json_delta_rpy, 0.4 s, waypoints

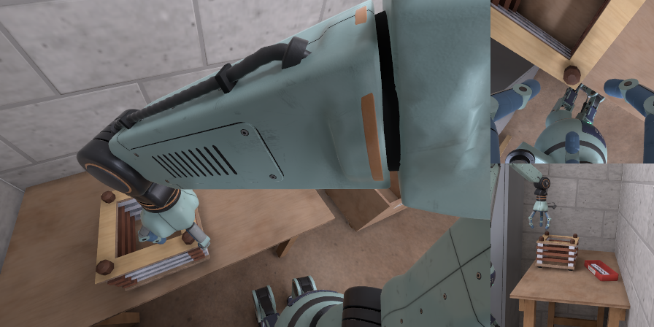R 218 289 259, 1 1 -100, 22 -98 -1, 80, tips 0 -48 147, 42 24 146, -42 24 146. Base. Head -13 53. Camera 47 193 682, 59 -13 -80, -22 -98 0

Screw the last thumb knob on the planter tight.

{"arm": {"position": {"x": -2.4, "y": -1.5, "z": 9.0}, "rotation": {"roll": -0.2, "pitch": 0.1, "yaw": 0.0}, "thumb": {"thumb_x": 0.0, "thumb_y": 0.0, "thumb_z": 0.1}, "index": {"index_x": 0.6, "index_y": 0.6, "index_z": 0.0}, "middle": {"middle_x": -0.5, "middle_y": 0.4, "middle_z": 0.4}}, "base": {"forward": 0.0, "left": -0.1, "turn_left": 0.0}}
